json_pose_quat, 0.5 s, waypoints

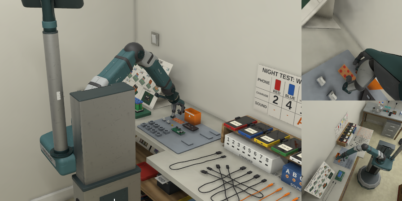R 244 -631 26, 0 1 -100, 26 -97 -1, 26, tips 16 18 106, 16 75 107, 6 44 74. Base. Camera -1367 622 960, 77 -51 -38, -55 -83 0
{"arm": {"position": [0.244, -0.631, 0.026], "rotation": [0.006, -0.992, -0.129, 0.000], "gripper": 0.026, "thumb": [0.016, 0.018, 0.106], "index": [0.016, 0.075, 0.107], "middle": [0.006, 0.044, 0.074]}, "base": [0.000, 0.000, 0.000]}

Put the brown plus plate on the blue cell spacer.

{"arm": {"position": [0.240, -0.631, -0.001], "rotation": [0.001, -0.992, -0.129, 0.002], "gripper": 0.027, "middle": [0.006, 0.044, 0.075]}}
